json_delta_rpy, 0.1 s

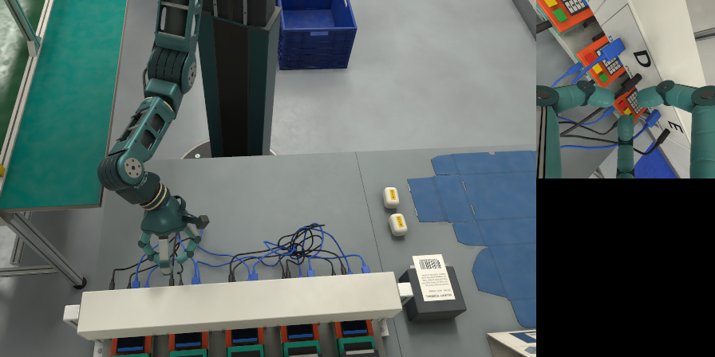R 626 157 198, 56 28 -78, 74 -60 31, 28, tips 0 -22 136, 19 11 136, -19 11 137. Base. Camera 868 428 1086, -50 -15 -85, -35 94 4

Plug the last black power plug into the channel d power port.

{}
